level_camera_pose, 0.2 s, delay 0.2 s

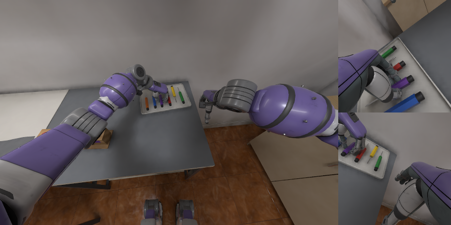R 158 404 304, 0 100 0, 0 0 100, 96, tips 15 -12 123, 21 106 124, 4 106 125, -13 107 122. L -45 498 444, -1 100 5, -98 0 -21, 12, tips 15 -32 124, 24 -59 126, 6 -60 125, -10 -41 58. Base. Head 0 54. Camera 1319, 0 81 58, 100 0 0
R540601326500600500500500600096t500500500i500500500m500500500r500500500 L489625361499600505402500479012t500500500i500500500m500500500r500500500 B500500500 E500500

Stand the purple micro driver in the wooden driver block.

L489620361499600505402500479000t501492498i500506498m500503499r500500502
